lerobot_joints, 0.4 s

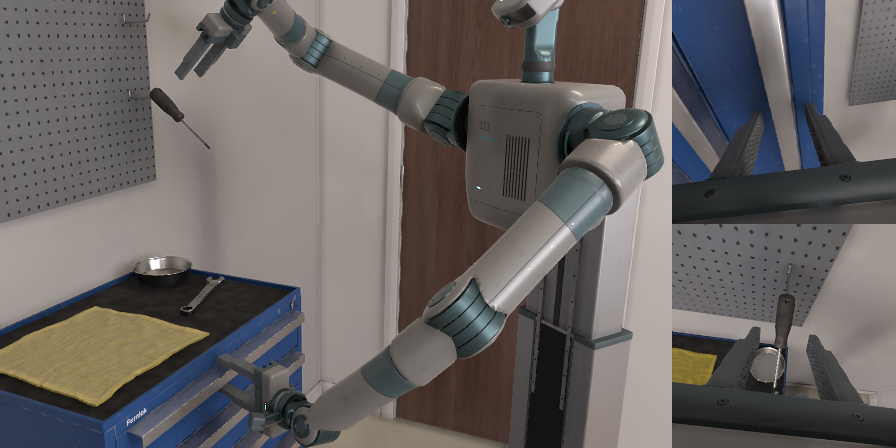R joints 130 60 -98 104 -115 113 80, 602 -548 653, 40 -61 -69, -81 -58 4, 60. L joints 59 7 -118 51 -122 -46 -73, 678 -159 79, 31 -95 0, 0 0 100, 54. Torso joints 872. Camera 1064 1020 727, -46 -85 -27, -88 47 0
{"right_j1.pos": 129.8, "right_j2.pos": 60.2, "right_j3.pos": -98.1, "right_j4.pos": 103.6, "right_j5.pos": -114.6, "right_j6.pos": 113.3, "right_j7.pos": 80.2, "right_grip.pos": 47, "left_j1.pos": 58.8, "left_j2.pos": 7.5, "left_j3.pos": -118.3, "left_j4.pos": 51.0, "left_j5.pos": -122.1, "left_j6.pos": -46.1, "left_j7.pos": -73.1, "left_grip.pos": 42, "t1.pos": 871.7}

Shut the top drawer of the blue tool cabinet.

{"right_j1.pos": 129.8, "right_j2.pos": 60.2, "right_j3.pos": -98.1, "right_j4.pos": 103.7, "right_j5.pos": -114.5, "right_j6.pos": 113.4, "right_j7.pos": 80.3, "right_grip.pos": 47, "left_j1.pos": 58.8, "left_j2.pos": 9.6, "left_j3.pos": -117.8, "left_j4.pos": 54.6, "left_j5.pos": -121.8, "left_j6.pos": -45.4, "left_j7.pos": -75.3, "left_grip.pos": 47, "t1.pos": 871.7}
